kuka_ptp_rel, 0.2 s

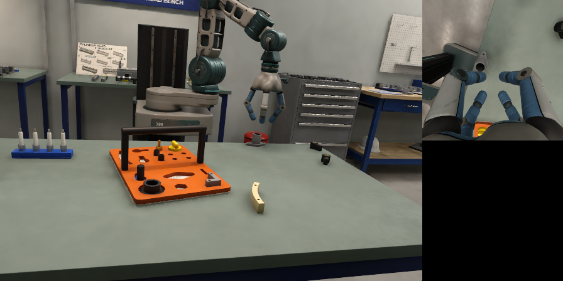R joints -78 34 -7 132 1 55 65, 284 341 119, 0 -1 -100, 93 -37 1, 43, tips 0 -31 157, 31 0 157, 0 31 157, -31 0 158. Torso joints 591. Base. Camera 1326 -75 347, -93 21 -29, 19 98 9

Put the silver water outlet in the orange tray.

PTP_REL {A1 6.35, A2 -11.19, A3 -0.28, A4 0.47, A5 0.12, A6 -0.30, A7 6.05}
GRIP(43.4)
